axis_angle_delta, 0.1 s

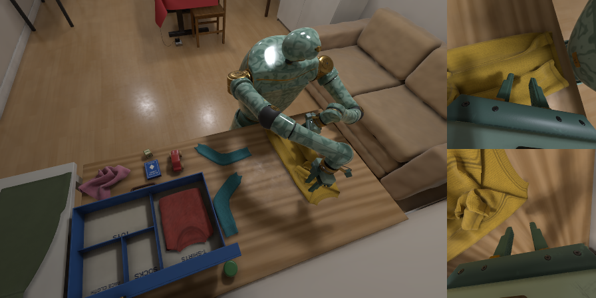R 691 -89 861, 12 -26 -96, 94 -30 19, 35. L 403 21 832, -23 -45 -87, -90 45 0, 33. Base. Camera 896 -587 1677, -51 20 -84, 31 95 4

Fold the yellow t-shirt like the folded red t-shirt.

right position: 0.2 -0.1 0.0; rotation: 0.71 0.10 0.70 2.9; gripper: 3.2
left position: 1.7 1.4 0.6; rotation: 0.34 -0.21 0.92 2.7
base: 0.0 0.0 0.0
